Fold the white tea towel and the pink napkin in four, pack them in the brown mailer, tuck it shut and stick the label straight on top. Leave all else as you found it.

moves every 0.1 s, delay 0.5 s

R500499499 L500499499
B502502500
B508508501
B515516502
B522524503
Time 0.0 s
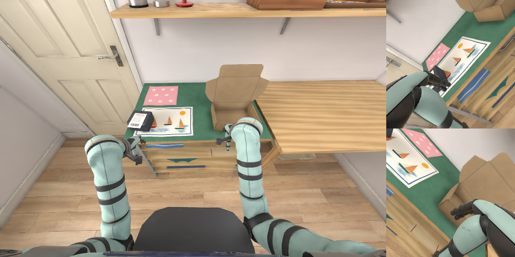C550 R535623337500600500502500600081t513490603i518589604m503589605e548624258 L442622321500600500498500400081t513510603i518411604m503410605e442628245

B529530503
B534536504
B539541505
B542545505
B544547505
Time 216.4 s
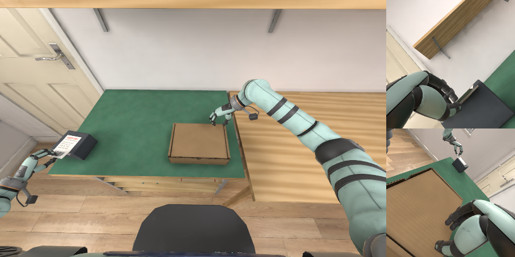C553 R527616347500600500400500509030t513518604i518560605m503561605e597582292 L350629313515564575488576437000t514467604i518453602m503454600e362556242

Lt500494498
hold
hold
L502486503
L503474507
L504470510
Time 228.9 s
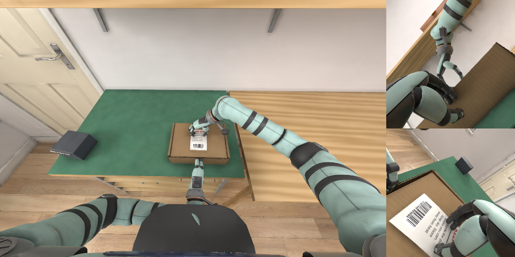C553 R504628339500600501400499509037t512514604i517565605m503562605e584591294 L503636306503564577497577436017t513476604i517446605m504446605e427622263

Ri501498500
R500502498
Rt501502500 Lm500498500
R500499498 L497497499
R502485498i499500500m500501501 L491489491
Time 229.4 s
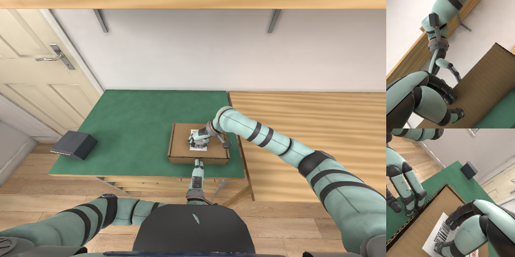C553 R503629325500600501400500509033t512516604i518562605m504561605e589595289 L503637306503564577497577436017t513476604i517446605m503446606e427622263

R506470498t499500500 L484481483
R519466497499500500500t499499500m500499500 L473474488m500501500
R534470497 L463471497501500500500
R542474498m500499499e532481488 L460471501e461486504
R545477499e532482484 L460471503
R543479499e530481483 L461472503
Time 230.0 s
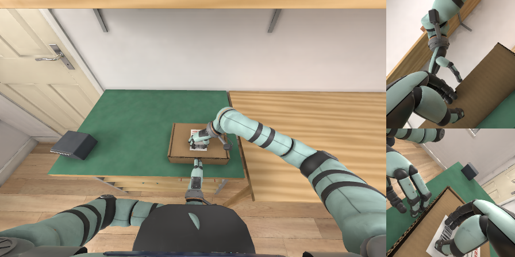C553 R504626324500600500400500509030t514519604i518560605m504562606e590593289 L502635304502565576497576435018t513476604i517446605m504444606e425622261

R539481498e526482483 L464474502
R530485498e518486487 L473480501
R520489498 L482486501
R510494499 L490492501
R503498499 L497497500
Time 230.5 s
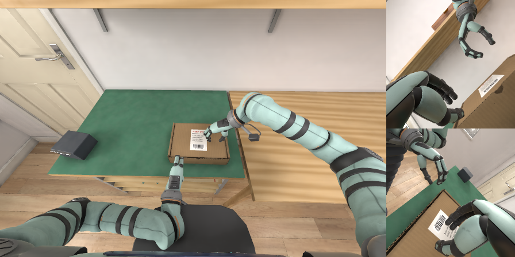C553 R522611323500600500400500509030t513518604i517561605m504561605e605582285 L483620302503565576497576435018t513476604i517446605m504445606e406617260

hold
hold
hold
hold
hold
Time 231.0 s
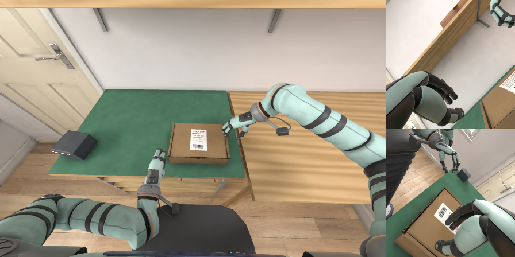C553 R536604322500600499400500509030t513518604i517561605m504561605e614575278 L470611304503565576497576435018t513476604i517446605m504445606e394609261

hold
hold
hold
hold
hold
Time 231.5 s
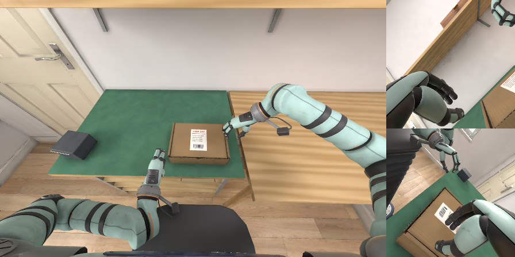C553 R536604322500600499400500509030t513518604i517561605m504561605e614575278 L470611303503564577497577436018t513476604i517446605m504445606e394609260

hold
hold
hold
hold
hold
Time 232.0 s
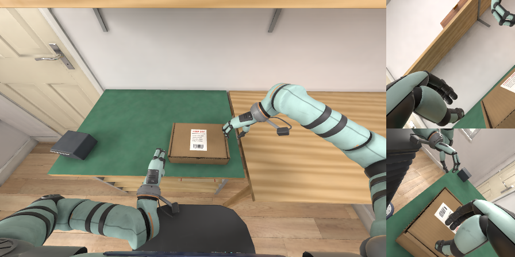C553 R536604322500600499400500509030t513518604i517561605m504561605e614575278 L470611303503564577497577436018t513476604i517446605m504445606e394609260

done
